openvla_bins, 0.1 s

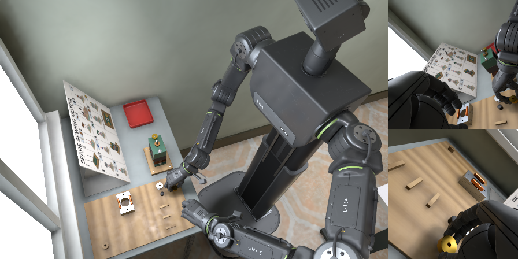R -82 244 1256, -7 55 83, -93 26 -25, 17, tips 13 25 104, 20 54 105, 6 53 105, -9 36 47, -18 35 43. L -10 270 980, -28 35 90, 67 74 -8, 19, tips 12 -24 104, 20 -55 105, 5 -55 105, -8 -34 56, -18 -33 50. Base. Camera 1220, 8 -55 -83

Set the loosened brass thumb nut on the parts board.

128 128 128 128 128 128 7 127 122 130 129 132 129 129 130 128 128 128 128 128 128 128 128 128 128 128 128 128 61 128 128 128 128 128 128 128 128 128 128 128 128 128 128 128 128 128 128
